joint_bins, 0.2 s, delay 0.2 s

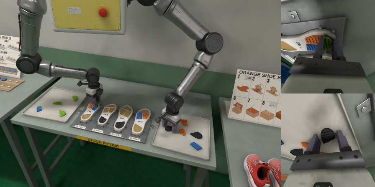R joints 2 60 -114 96 -30 -41 -13, -91 -396 22, 0 0 -100, 66 75 0, 51. L joints -1 23 -81 103 2 -80 141, 83 45 49, 0 0 -100, 86 -50 0, 26. Torso joints 630. Base. Camera -895 -210 767, 83 -2 -55, 1 -100 5

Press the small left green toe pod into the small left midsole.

128 128 128 128 128 128 128 65 128 128 128 128 128 128 128 114 128 128 128 128
